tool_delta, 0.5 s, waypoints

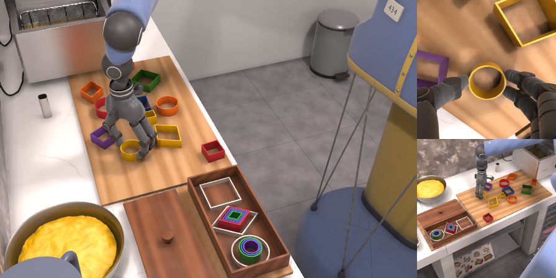R -212 913 995, 2 100 0, 88 -2 -48, 55, tips 0 -39 177, 15 38 178, -15 38 178. Base. Camera 958, 0 67 75, 100 0 0

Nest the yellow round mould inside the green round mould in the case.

R499502480500500501485t500505499i500496499m500497500 B500500500
